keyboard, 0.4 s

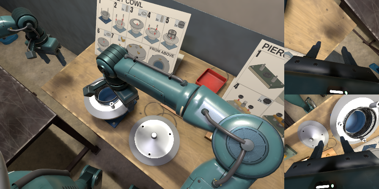R -85 521 268, -1 100 1, -60 -1 80, 55. L -405 571 496, 0 100 -1, -97 0 22, 68. Base. Camera 690, -5 87 49, 100 5 0

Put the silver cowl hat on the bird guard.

R> d60 f41 s52 e14 x15
